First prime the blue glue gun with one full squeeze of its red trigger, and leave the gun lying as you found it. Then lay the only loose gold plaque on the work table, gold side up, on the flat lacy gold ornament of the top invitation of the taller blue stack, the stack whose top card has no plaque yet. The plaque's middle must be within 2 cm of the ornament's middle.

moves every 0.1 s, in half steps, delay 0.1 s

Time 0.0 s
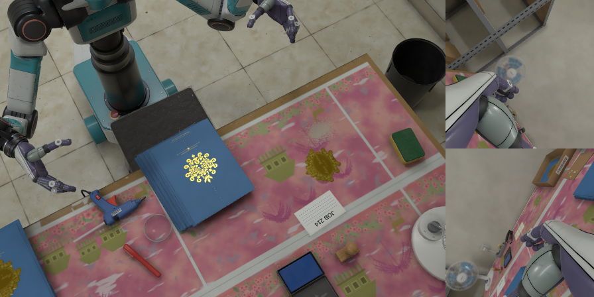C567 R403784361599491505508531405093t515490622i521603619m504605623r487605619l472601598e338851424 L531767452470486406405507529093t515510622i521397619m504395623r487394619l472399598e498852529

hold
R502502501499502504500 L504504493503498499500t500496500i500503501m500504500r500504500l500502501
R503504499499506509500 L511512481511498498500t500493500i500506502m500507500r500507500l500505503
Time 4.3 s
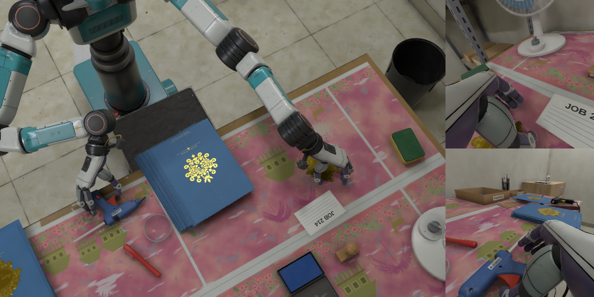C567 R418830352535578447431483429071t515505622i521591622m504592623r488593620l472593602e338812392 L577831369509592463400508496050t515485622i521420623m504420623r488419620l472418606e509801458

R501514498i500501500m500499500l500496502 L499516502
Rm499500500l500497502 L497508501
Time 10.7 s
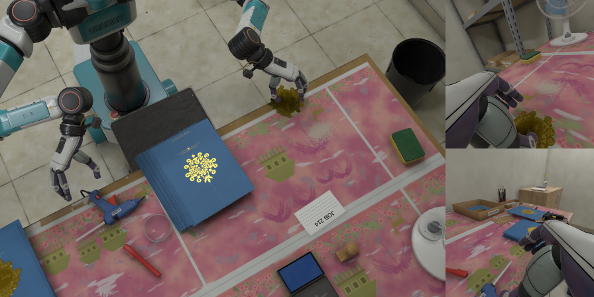C567 R406802355535577447431483429078t514501622i521594622m504594623r487594619l472594602e328788391 L549828435523588459404527504052t515486622i521418623m504420623r487418619l472416606e523823533

R460458495 L501500552496514471500t500495500i500504500m500505500r500505500l500505501e498432595
R471472497 L501502544496512473500t500496500i500504500m500503500r500505500l500505501e497432580
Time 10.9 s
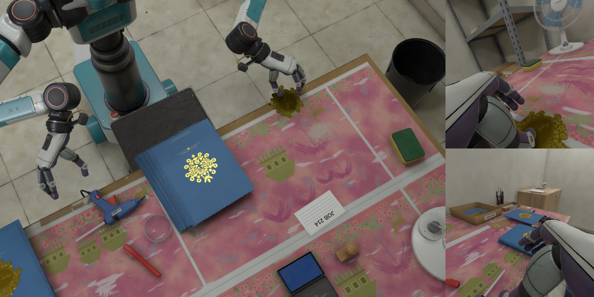C567 R400796354535578447431483429078t514501622i521594622m504594623r487594619l472594602e322785394 L550828441530585456408538509039t515480622i521425623m504427623r487425619l472422607e523818544

R479480498 L499502538497512476500t500505500i500503500e487456566
R488488499 L499502538497512476500t501491497i500510499m500505499e470490562
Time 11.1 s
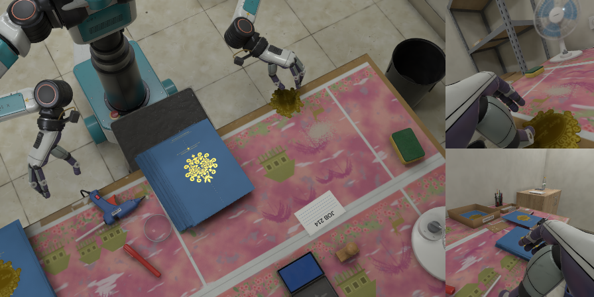C567 R397793354535578448432483429078t514501622i521594622m504594623r487594619l472594602e319784395 L550828446537580453413548513035t515477622i521427623m504429623r487427619l472425608e523810553

L501504542498512474500t500498500i500501500m500501500e455516564
R500500500 L503506543497512472500t500493499i500503500m500501500e442532565
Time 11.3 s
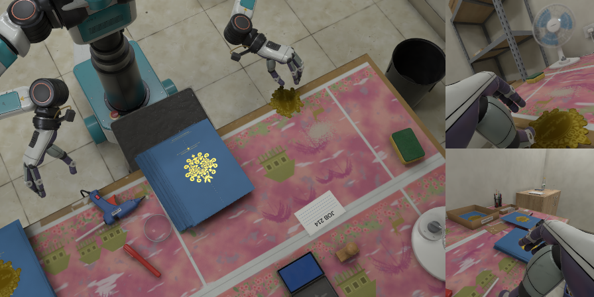C567 R396791354535578447431483429078t514501622i521594622m504594623r487594619l472594602e318783396 L550828449542576450418555517032t515478622i521431623m504430623r487429619l472427608e520809560

L502510540496514471500t499501501i500497500m500498500e435536560
L503516531497514469500i500498500m500499500e436540548
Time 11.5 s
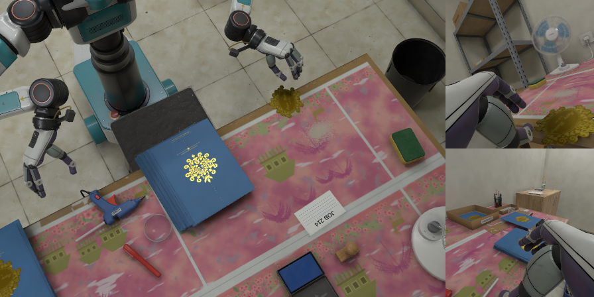C567 R396791354535578447431483429078t514501622i521594622m504594623r487594619l472594602e318783396 L550828454547571447426564520027t515474621i521432623m504431623r487430619l472427608e514812567

L500520522497514469500t500502501e440542535
L499524512497514469500e446546524
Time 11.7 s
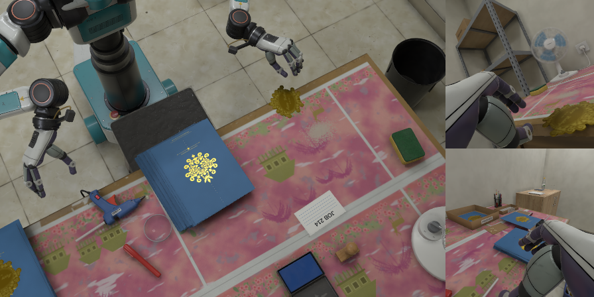C567 R396791354535578447431483429078t514501622i521594622m504594623r487594619l472594602e318783396 L551829457552565444435572523028t515474622i521431623m504430623r487430619l472427608e507816572

L498526506495514468500e445552514
R500498500 L497526501495514468500
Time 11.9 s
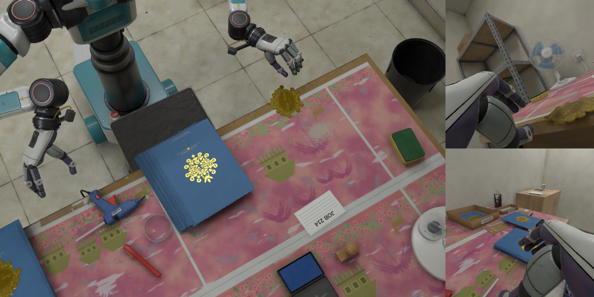C567 R396791354535578447431483429078t514501622i521594622m504594623r487594619l472594602e318783396 L551831458556558440445580526030t515475622i521430623m504430623r487430619l472427608e501820575

L493524496494516469500
L488520482496516471500
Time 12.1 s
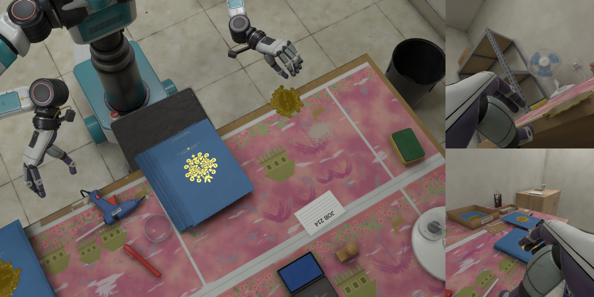C567 R396791354535578447431483429078t514501622i521594622m504594623r487594619l472594602e318783396 L551834458559550437457586527030t515475622i521430623m504430623r487430619l472427608e495827576

L480518469498514474500
L474512463497510479500
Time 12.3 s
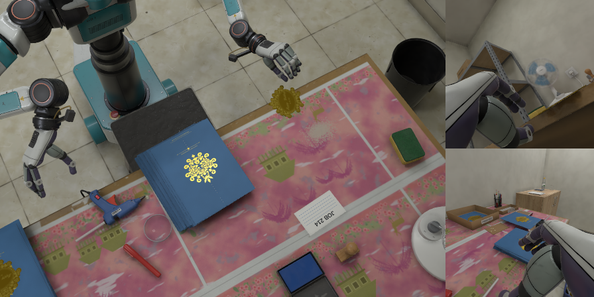C567 R396791354535578447431483429078t514501622i521594622m504594623r487594619l472594602e318783396 L550836456560542432468591528030t515475622i521430623m504430623r487430619l472427608e489834574

L476504464498508482500
L480498469497506486500
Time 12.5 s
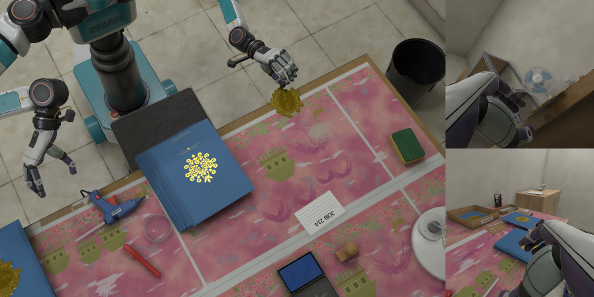C567 R396791354535578447431483429078t514501622i521594622m504594623r487594619l472594602e318783396 L547838452561536430477593528030t515475622i521430623m504430623r487430619l472427608e487839570

L485500476498506492500
L490500486499504494500
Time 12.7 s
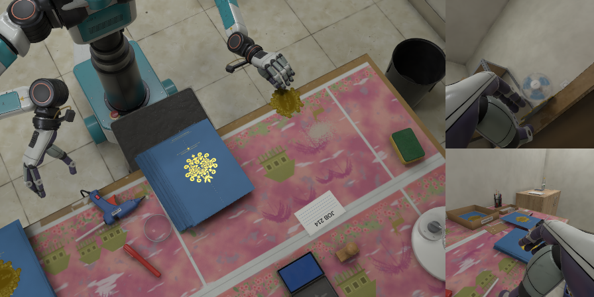C567 R396791354535578447431483429078t514501622i521594622m504594623r487594619l472594602e318783396 L545837449561532428483594528030t515475622i521430623m504430623r487430619l472427608e487840568

L496498495
hold
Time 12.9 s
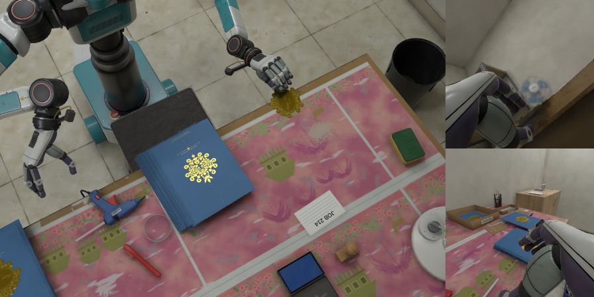C567 R396791353535578447431483429078t514501622i521594622m504594623r487594619l472594602e318783396 L543838447561531427486595528030t515475622i521430623m504430623r487430619l472427608e488841567

hold
L498500492t500497500i500502500m500501500r500502500
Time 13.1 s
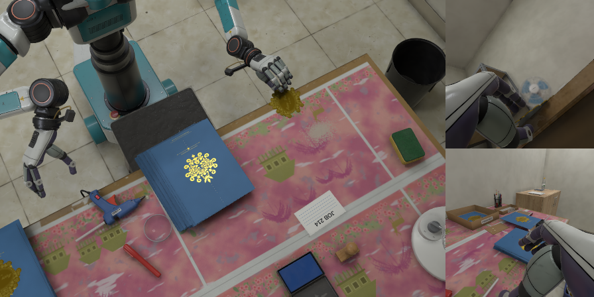C567 R396791354535578447431483429078t514501622i521594622m504594623r487594619l472594602e318783396 L543837447561531427486595528030t515475622i521430623m504430623r487430619l472427608e488841567

L497498483t500494500i500505500m500504500r500505500l501502500
L497498486i500505500r500505500
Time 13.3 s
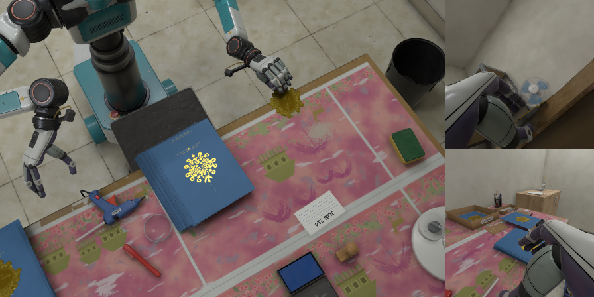C567 R396791354535578447431483429078t514501622i521594622m504594623r487594619l472594602e318783396 L543838445561531427486595528027t515473622i521431623m504431623r487431619l472427608e488841566

Lt500495500i500506500m500504501r500505500l500502500
Lt500495500i500506499m500504500r500505500l500503500
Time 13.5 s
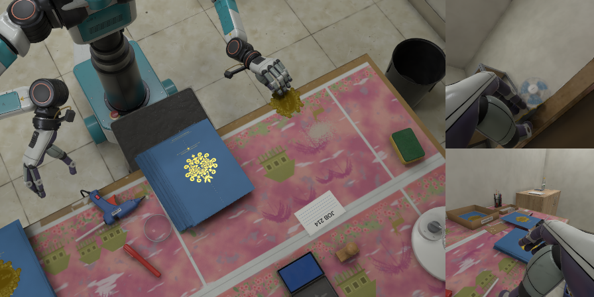C567 R396791353535578447431483429078t514501622i521594622m504594623r487594619l472594602e318783396 L543837444561531427486595528020t515470622i521435623m504434623r487435619l473429608e488843565

Lt500495500i500505499m500505500r500505500l500503500
Lt500495500m500506500r500505500l500503500
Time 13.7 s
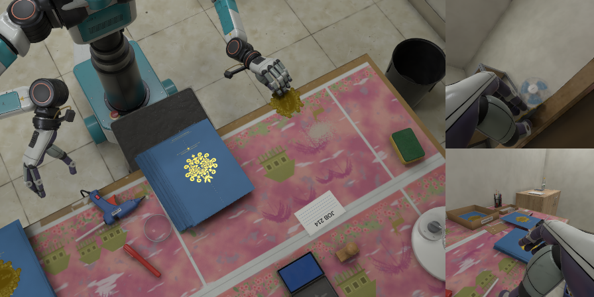C567 R396791354535578447431483429078t514501622i521594622m504594623r487594619l472594602e318783396 L543837444561531427486595528014t515467622i521439622m504436623r487438619l472431608e488843565

Lt500496500m500505500r500505500l500503500
Lt500496500m500505500r500505500l500503500
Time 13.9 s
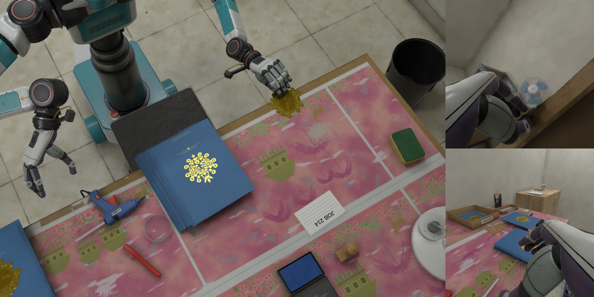C567 R396791354535578447431483429078t514501622i521594622m504594623r487594619l472594602e318783396 L543837444561531427486595528008t515464622i521441622m504440623r487441619l472433608e488843565

Lt500495500m500505500r500505500l500506500
Lt500495500m500505500r500505500l500507500
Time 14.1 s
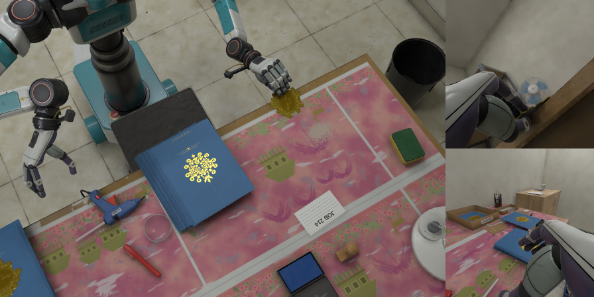C567 R396791354535578447431483429078t514501622i521594622m504594623r487594619l472594602e318783396 L543837444561531427486595528005t515462622i521441622m504443623r487444620l472435608e488843565

Lt500495500m500505500l500507499
Lt500496498i500498501m500501499r500499500l500506499
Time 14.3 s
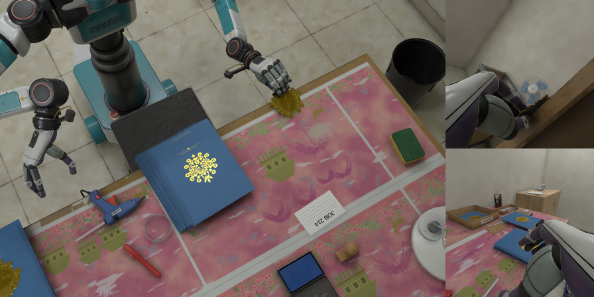C567 R396791354535578447431483429078t514501622i521594622m504594623r487594619l472594602e318783396 L543837444561531427486595528001t515459623i521441622m504445623r487447620l472440608e488843565

Lt501490495i499501500m500503498r500498500
Lt501486493i499505499m500504497
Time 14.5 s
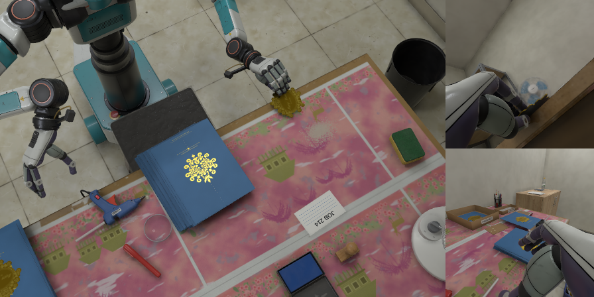C567 R396791354535578447431483429078t514501622i521594622m504594623r487594619l472594602e318783396 L543837444561531427486595528001t515458622i521440622m504445624r487447620l472444607e488843565

L500498500t501489494m500506497
L500486500502502501500t501489495i500506498m501509496r500502500l500502500
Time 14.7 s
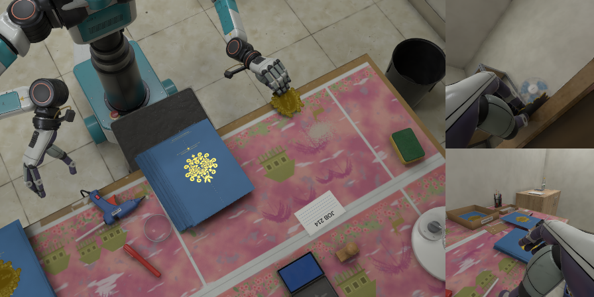C567 R396791354535578447431483429078t514501622i521594622m504594623r487594619l472594602e318783396 L543837444561531427486595528000t515456621i520441622m504444623r487446620l472444607e488843565

L500472500504504501500i500505499e514484507
L500458493508506503500m501507497e529474507
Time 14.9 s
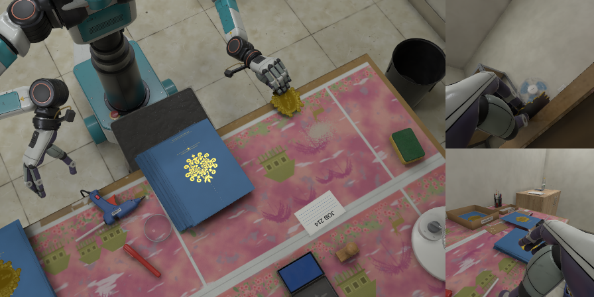C567 R396791353535578447431483429078t514501622i521594622m504594623r487594619l472594602e318783396 L543835444560531426486595529000t516456621i521442622m504446623r487447620l472445607e489842565

L499446480509508504500e549462502
L492438461511512502500e579438490
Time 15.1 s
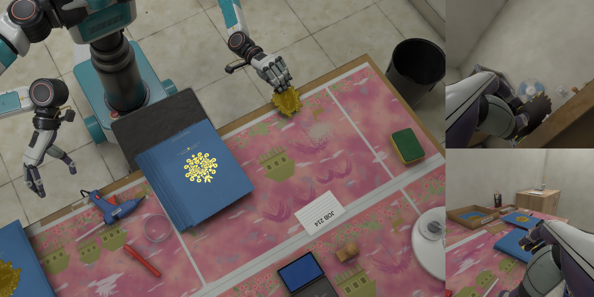C567 R396791354535578447431483429078t514501622i521594622m504594623r487594619l472594602e318783396 L543831443558535426485594532000t516456621i521442622m504446623r487448620l472446607e492839566

L484438446512514503500e602416477
L469438438514514505500e607400463
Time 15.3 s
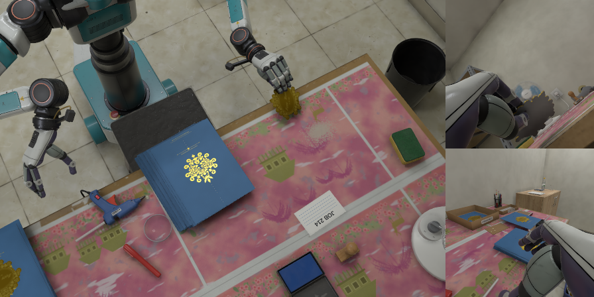C567 R396791354535578447431483429078t514501622i521594622m504594623r487594619l472594602e318783396 L542824438554538425487592537000t516456621i521442622m504446623r487448620l472446607e500833565

L456440437517514507500
L448442438518516505500
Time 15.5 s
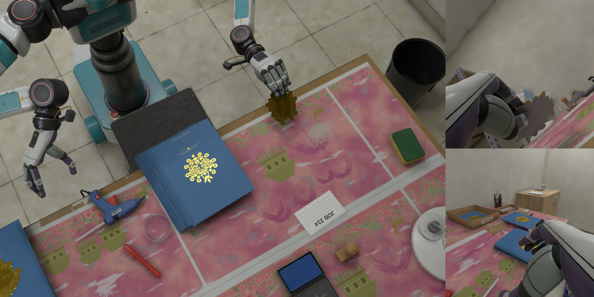C567 R396791353535578447431483429078t514501622i521594622m504594623r487594619l472594602e318783396 L538818430549543424487590543000t516456621i521442622m504446623r487448620l472446607e512823561

L445448439517514504500e550462437
L439454437514514505500e528512427
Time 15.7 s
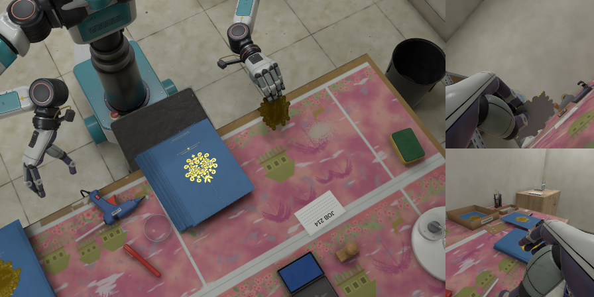C567 R396791354535578447431483429078t514501622i521594622m504594623r487594619l472594602e318783396 L532812424544549425488586549000t516456621i521442622m504446623r487448620l472446607e521813555

L429460433513514506500e521528415
L423470431511512505500
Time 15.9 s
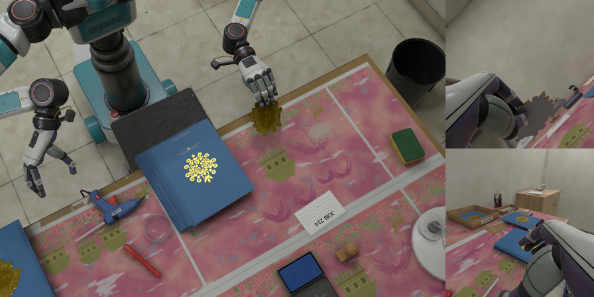C567 R396791354535578447431483429078t514501622i521594622m504594623r487594619l472594602e318783396 L525808417540554426489583554000t516456621i521442622m504446623r487448620l472446607e524813547

L419480431508510503500t500490496
L416490431505508503500
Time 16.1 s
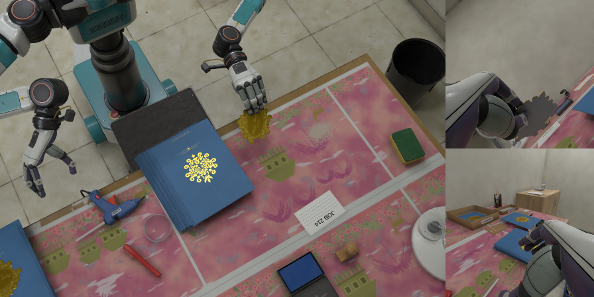C567 R396791354535578447431483429078t514501622i521594622m504594623r487594619l472594602e318783396 L517805409536558427489581558000t516456621i521442622m504446623r487448620l472446607e526817537

L416496431505508503500
L416500431506508502500
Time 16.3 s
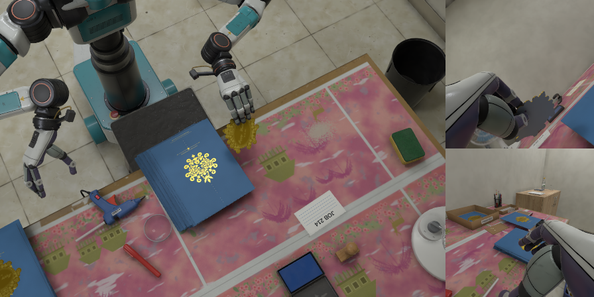C567 R396791353535578447431483429078t514501622i521594622m504594623r487594619l472594602e318783396 L508805402534560427490579560000t516456621i521442622m504446623r487448620l472446607e525823524

L418502435504506501500e472530392
L424502441503506502500e470520405
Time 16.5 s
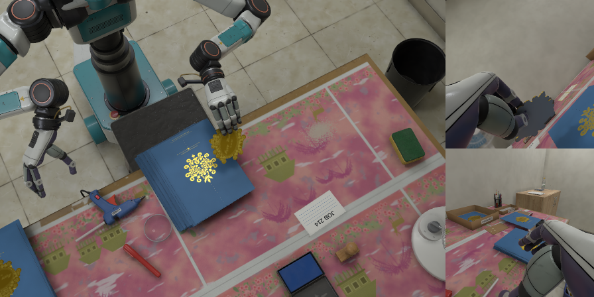C567 R396791353535578447431483429078t514501622i521594622m504594623r487594619l472594602e318783396 L499805394532562428491578562000t516456621i521442622m504446623r487448620l472446607e522828512

L435500449503506502500
L450500459503504502500
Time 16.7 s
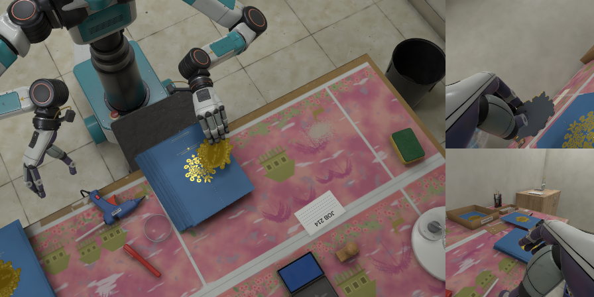C567 R396791353535578447431483429078t514501622i521594622m504594623r487594619l472594602e318783396 L491805388530563428492577564000t516456621i521442622m504446623r487448620l472446607e519830501

L462500470
L480500484
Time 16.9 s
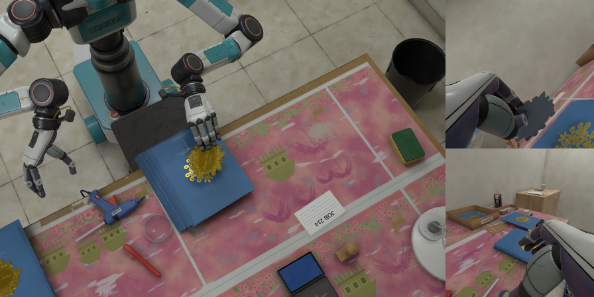C567 R396791353535578447431483429078t514501622i521594622m504594623r487594619l472594602e318783396 L486806384529564429492576565000t516456621i521442622m504446623r487448620l472446607e516832494

L492498497500502500500
hold
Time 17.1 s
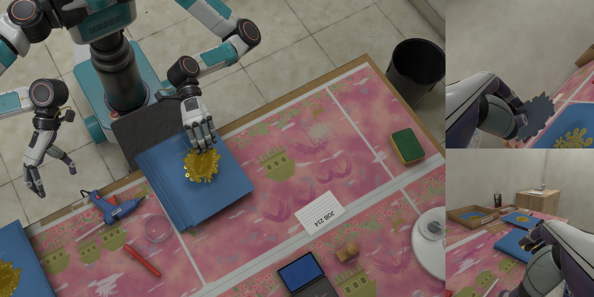C567 R396791353535578447431483429078t514501622i521594622m504594623r487594619l472594602e318783396 L484806382529564429492576565000t516456621i521442622m504446623r487448620l472446607e514832490

Lt499491496i500506498m500507497
L500500500
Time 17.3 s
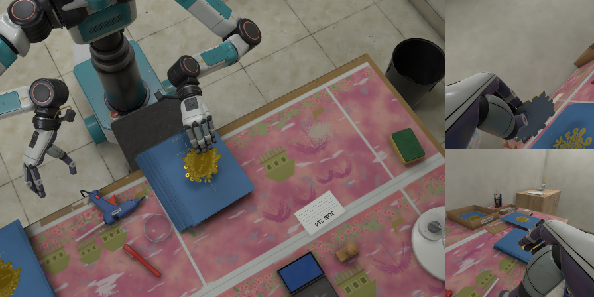C567 R396791354535578447431483429078t514501622i521594622m504594623r487594619l472594602e318783396 L484806382528564429493576565000t516456621i521442622m504446623r487448620l472446607e514832491

L502506504
L503514509
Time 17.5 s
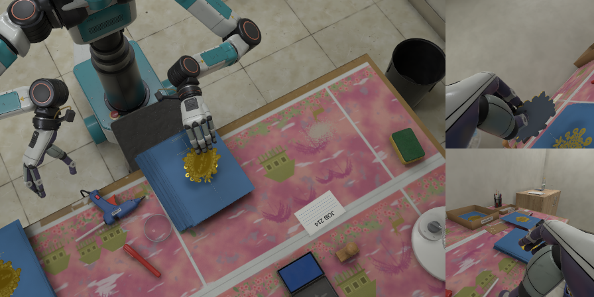C567 R396791353535578447431483429078t514501622i521594622m504594623r487594619l472594602e318783396 L484806382528564429493576565000t515456621i521442622m504447623r487448620l472446607e514832491

L504522508
L502526504
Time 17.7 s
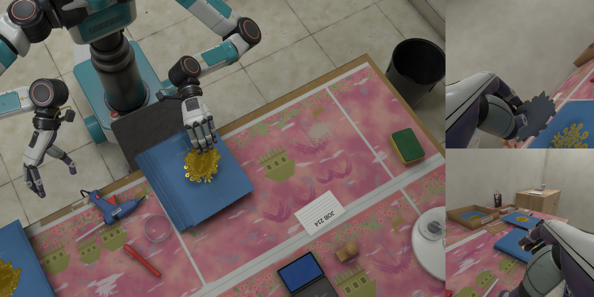C567 R396791353535578447431483429078t514501622i521594622m504594623r487594619l472594602e318783396 L484808383528564429493576565000t515456621i521442622m504447623r487448620l472446607e514833492

L499526502
L499520502
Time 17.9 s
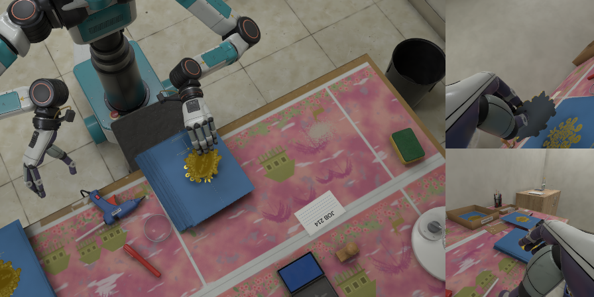C567 R396791353535578447431483429078t514501622i521594622m504594623r487594619l472594602e318783396 L485811384528564429493576565000t515456621i521442622m504447623r487448620l472446607e513834494

L498520503506500502500
L497520508511500502500e506494502
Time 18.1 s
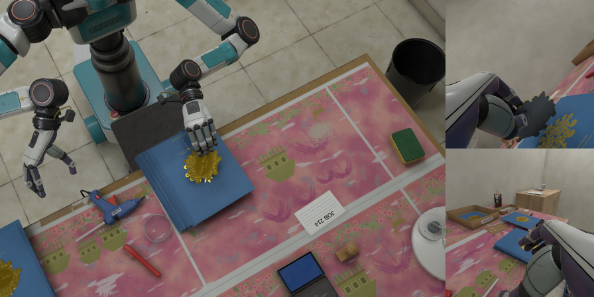C567 R396791353535578447431483429078t514501622i521594622m504594623r487594619l472594602e318783396 L484813384528565429493575565000t515456621i521442622m504447623r487448620l472446607e513836495

L496522509512500503500e506492502
L496522509513500506500e503496502
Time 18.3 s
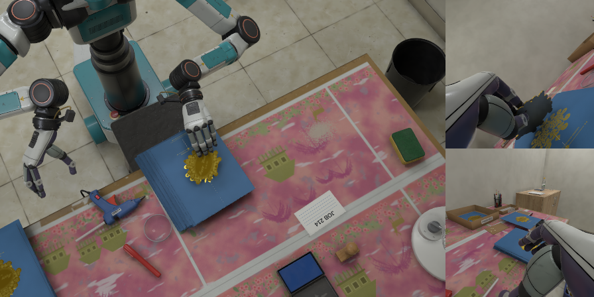C567 R396791353535578447431483429078t514501622i521594622m504594623r487594619l472594602e318783396 L484816385527568432492572569000t515456621i521442622m504447623r487448620l472446607e513835496

L497522508513500506500e503498499
L498520506511500505500e503498499
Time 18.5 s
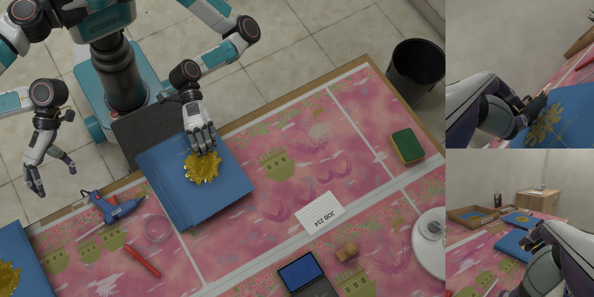C567 R396791354535578447431483429078t514501622i521594622m504594623r487594619l472594602e318783396 L484818386526572435490569572000t515457621i521442622m504447623r487448620l472446607e514835496

L499518504509500504500
L499512502508500503500t499491496i500504499m501506497
